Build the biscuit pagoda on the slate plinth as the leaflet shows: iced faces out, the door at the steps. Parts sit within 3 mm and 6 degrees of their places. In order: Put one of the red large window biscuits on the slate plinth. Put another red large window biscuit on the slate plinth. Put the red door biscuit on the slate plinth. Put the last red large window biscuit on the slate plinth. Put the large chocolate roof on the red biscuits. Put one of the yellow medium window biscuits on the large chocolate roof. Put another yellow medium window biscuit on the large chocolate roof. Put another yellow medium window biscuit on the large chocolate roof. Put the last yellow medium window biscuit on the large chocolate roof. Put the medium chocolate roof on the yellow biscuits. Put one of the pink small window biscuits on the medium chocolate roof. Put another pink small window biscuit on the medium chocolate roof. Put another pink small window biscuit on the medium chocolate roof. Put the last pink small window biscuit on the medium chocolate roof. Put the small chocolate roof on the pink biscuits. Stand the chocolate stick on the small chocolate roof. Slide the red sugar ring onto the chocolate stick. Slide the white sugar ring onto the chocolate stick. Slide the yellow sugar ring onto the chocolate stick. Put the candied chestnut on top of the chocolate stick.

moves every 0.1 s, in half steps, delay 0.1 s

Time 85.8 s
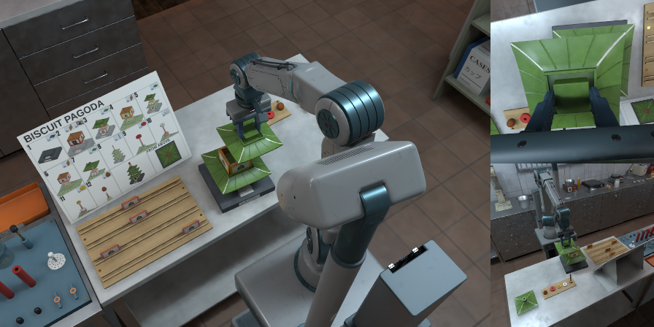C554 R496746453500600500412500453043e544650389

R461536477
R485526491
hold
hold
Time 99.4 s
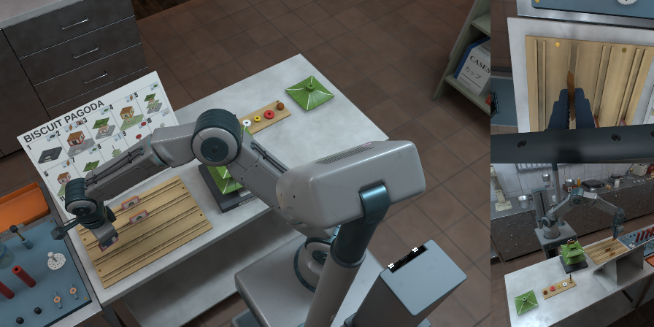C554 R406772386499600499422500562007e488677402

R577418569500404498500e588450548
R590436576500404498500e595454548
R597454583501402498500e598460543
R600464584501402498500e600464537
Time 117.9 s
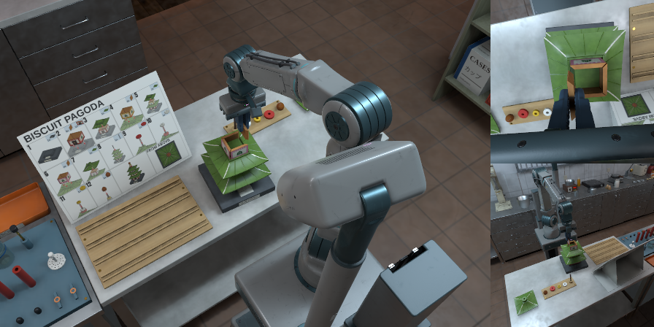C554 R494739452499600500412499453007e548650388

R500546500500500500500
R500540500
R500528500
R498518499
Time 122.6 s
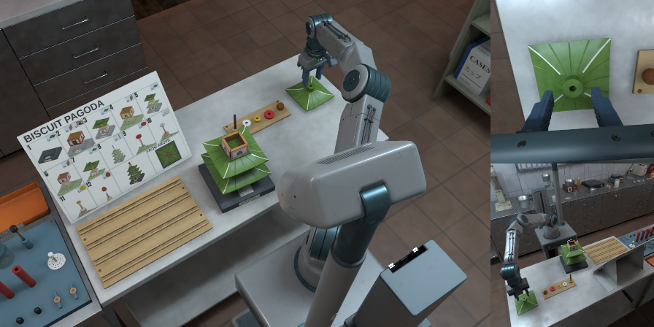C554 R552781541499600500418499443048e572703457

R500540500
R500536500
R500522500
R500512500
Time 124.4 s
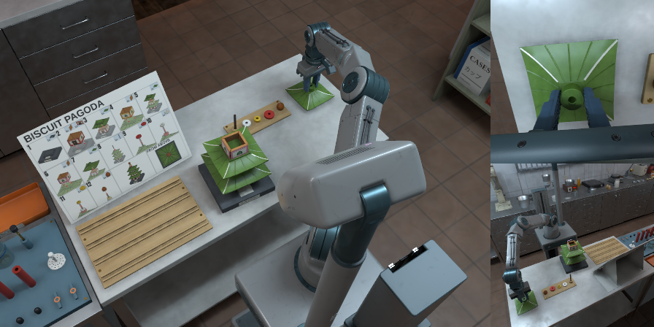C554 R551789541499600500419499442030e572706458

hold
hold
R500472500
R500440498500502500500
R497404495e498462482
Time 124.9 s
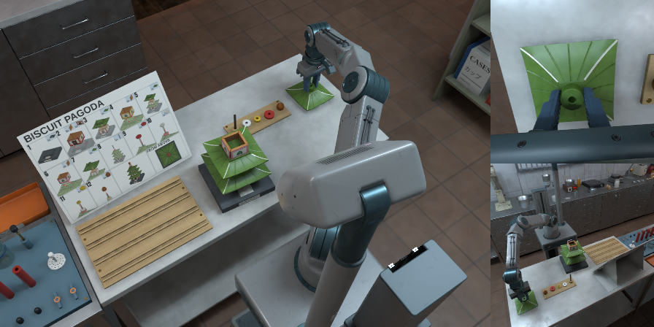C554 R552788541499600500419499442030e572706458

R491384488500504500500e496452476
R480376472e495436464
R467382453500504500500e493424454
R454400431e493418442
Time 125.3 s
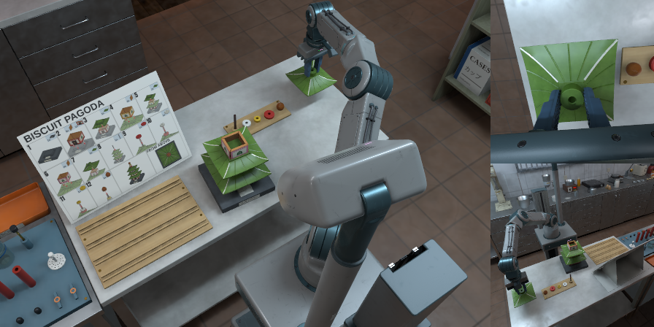C554 R549763537499600500417499444030e571691450

R444416419500504500500
R437436407
R431448400500504500500
R428462395
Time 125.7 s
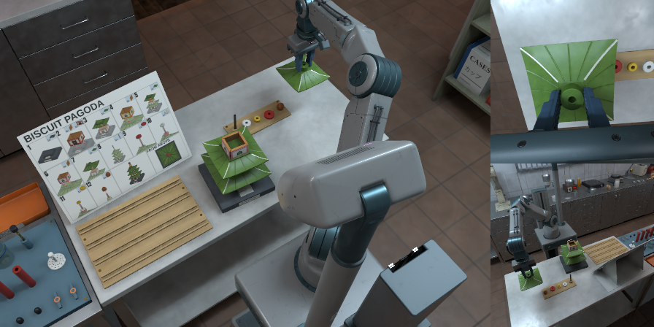C554 R537748520499600501416500446030e568674435

R428466395498504500500e479438427
R428468395498504500500e477444427
R428468395498504500500e473448426
R425470393500504500500e466452422
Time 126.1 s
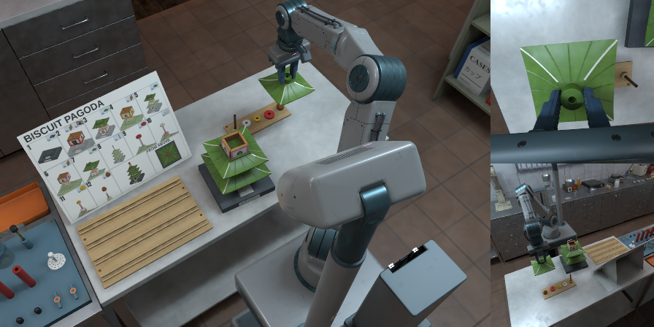C554 R522741498499600500415500448030e563662420

R425470393500504500500e463458421
R428468395e461462421
R428468395498504500500
R425472393
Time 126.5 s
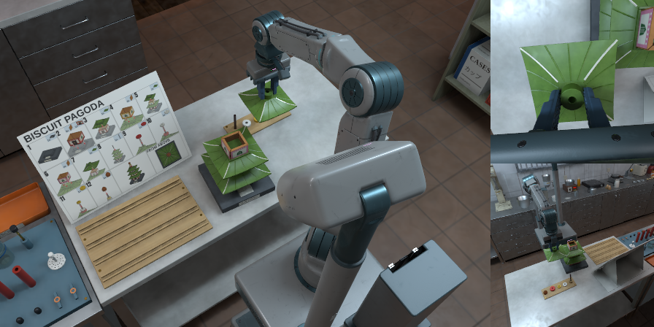C554 R509735479500600501413500450030e557656407

R425478393498504500500
R429492398
R438506409500502500500
R455522437
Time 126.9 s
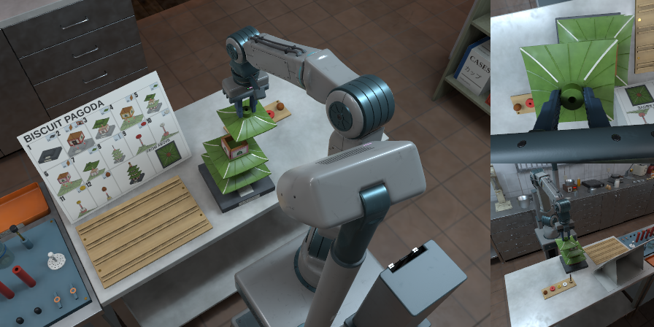C554 R494731457500600500412500452030e549651391

R475530465
R491524490
hold
hold
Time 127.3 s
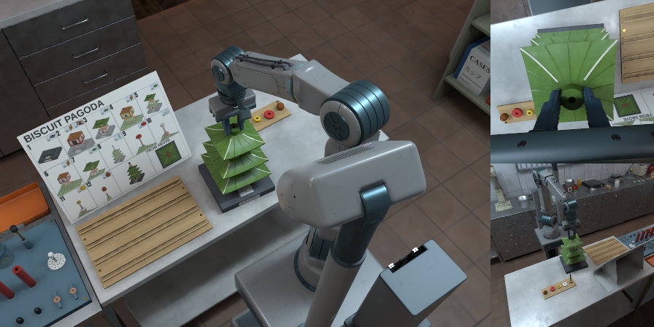C554 R488737449500600500412500453030e547650389

hold
R500508500
R500518500
R500520500
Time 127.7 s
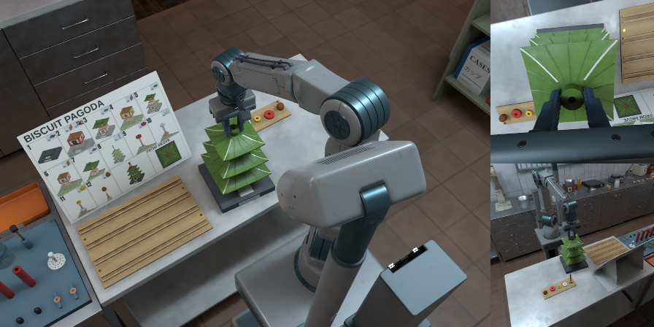C554 R488739448500600500412500453030e547650390

R500512502
R500506500
R500504500
R500504500
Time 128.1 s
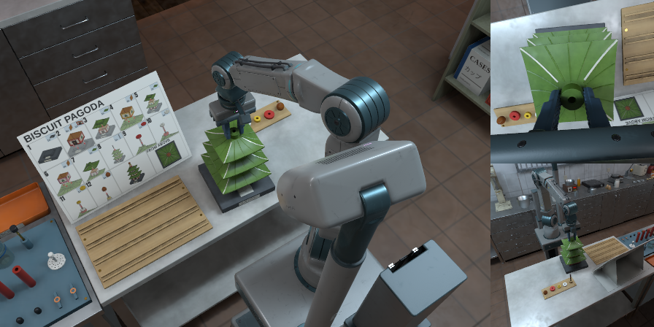C554 R488741449500600500412500453030e547651391

hold
hold
R502502500500500500519
hold
hold
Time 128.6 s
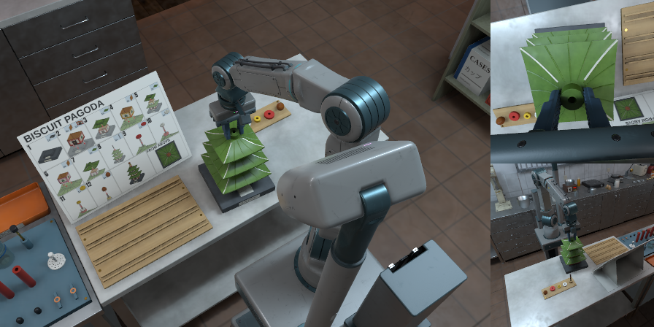C554 R488741449500600500412500453034e547651391

hold
R500486500
R499466502
R498456517500498500476
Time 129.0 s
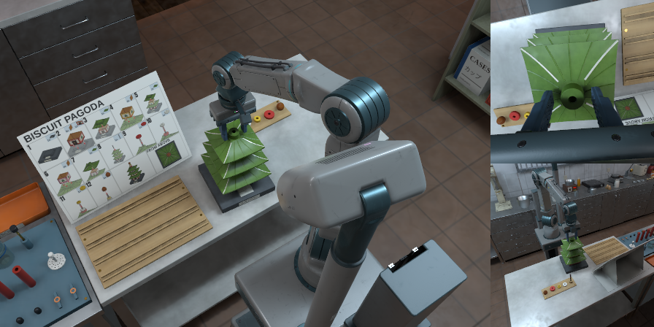C554 R488738449500600500412500453049e547650389

R498466542500492500500e517508541
R498488575500486500500
R498512608500482500500
R495534625500480500500
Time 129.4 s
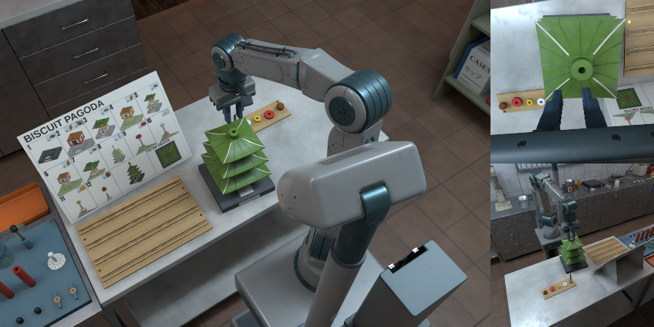C554 R488734462500600500416500445025e551654405

R494550630500478500500
R494568621500476500500
R497586608500476502500
R497602587502478501500e495570592
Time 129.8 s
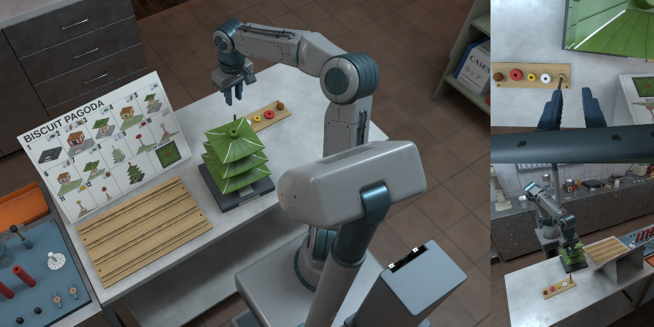C554 R487748487499600499426499433025e551668430

R497610563502480501500e496564575
R497600536502486500500e495550555
R498578515
R501548504
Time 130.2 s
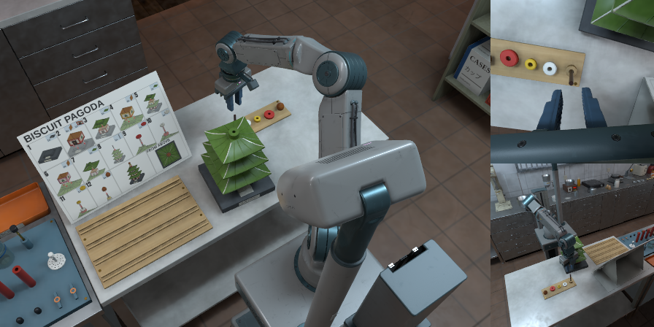C554 R486768496500600499433499426025e550679443

R500520500
hold
hold
hold
R500526500
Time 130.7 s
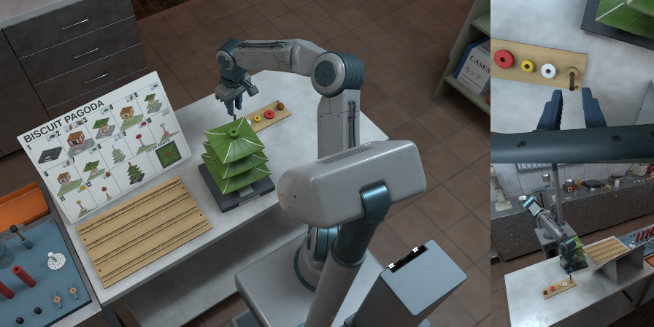C554 R486770496500600500433500426025e550679443

R500550500
R500560500
R500548500
R500530500
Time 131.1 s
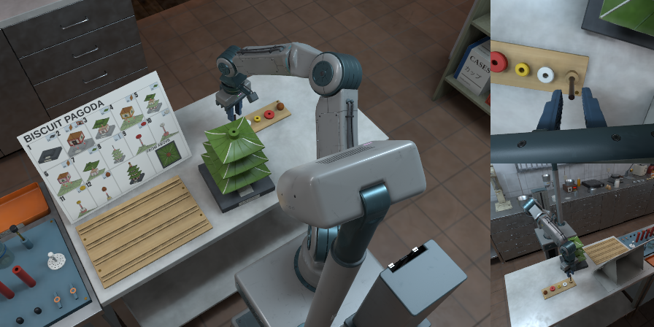C554 R486780496500600500433500426025e548683446

R500514500
hold
hold
R500500500500500500484
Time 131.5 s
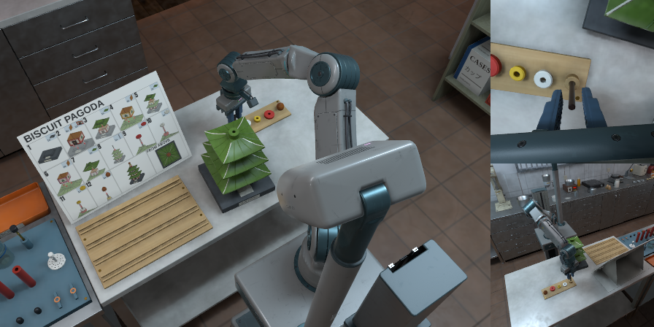C554 R486782496499600500433499426025e548684447

hold
hold
hold
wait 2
R500480500
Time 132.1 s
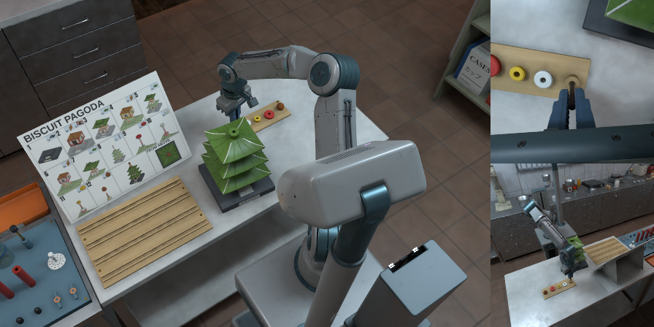C554 R486782496500600500433499426008e548684447

R500460500
R500438500e512480481
R500426498e511478479
R500404500e509468471
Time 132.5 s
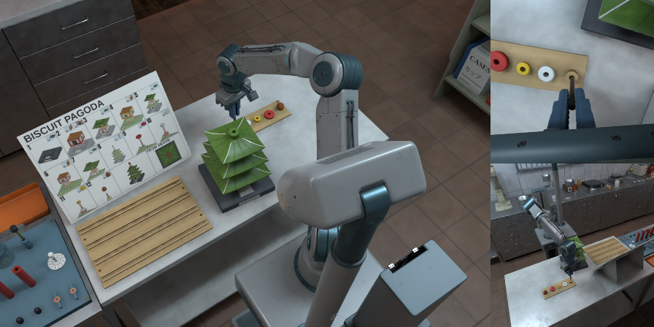C554 R486771496499600500433500426008e550680444

R500384498e505462464
R499374490e504458458
R502374477e504458451
R503380454e508452440
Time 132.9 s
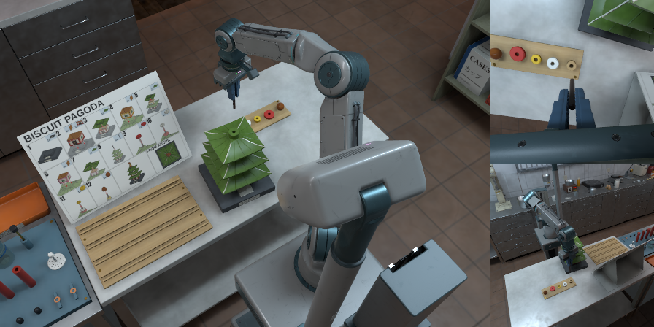C554 R486747494499600500433500426008e551672435

R504390433e509448430
R503406413e509442415
R503422396e508442401
R503440384e506442385
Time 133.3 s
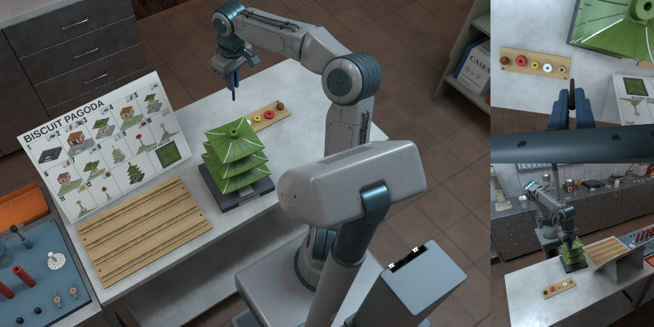C554 R487727478499600500433500426008e552660418

R506454377e499446372
R505468383e484454366
R504484396e468468366
R504504427
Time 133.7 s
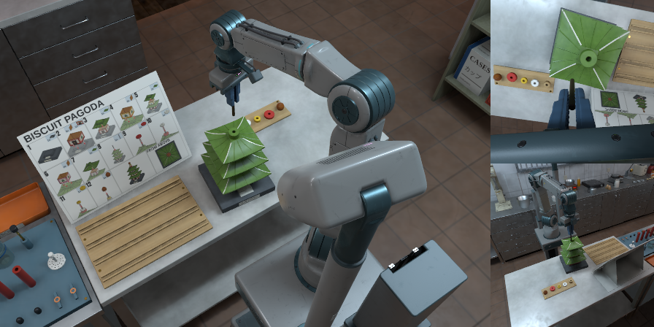C554 R488719457499600501433500426008e551652398

R503516456
R502514483
hold
hold
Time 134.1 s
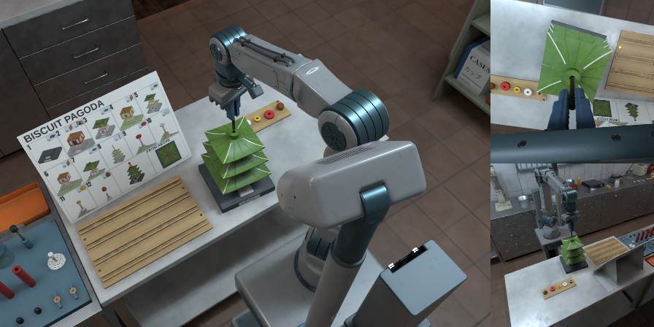C554 R488722448500600500433500426008e545650382

hold
R500510500
R500516500
R500518500
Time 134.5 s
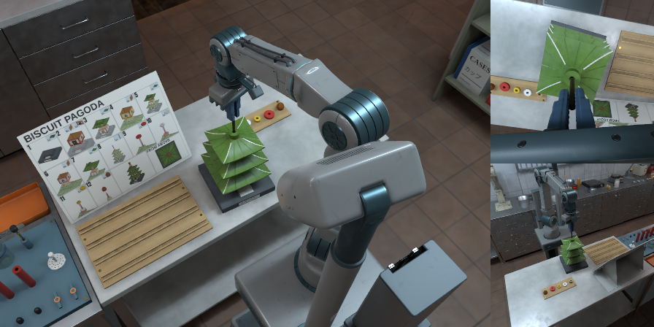C554 R488723448500600500433500426008e546650383

R500514502
R500518500
R500524500
R500520500
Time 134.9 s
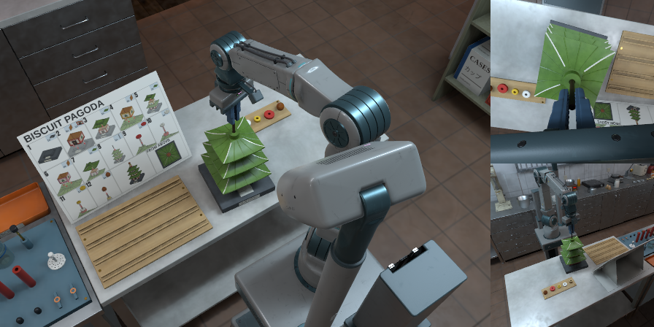C554 R488726448500600500433500426008e546650384

R500512500
R500504500
hold
hold
R500500500500500500516
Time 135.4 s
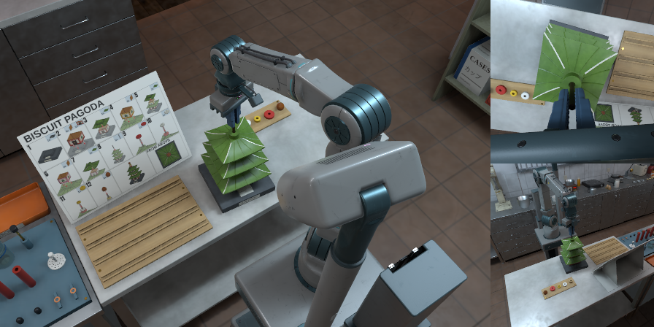C554 R488729448500600500433500426008e547650386

hold
hold
hold
R500486500
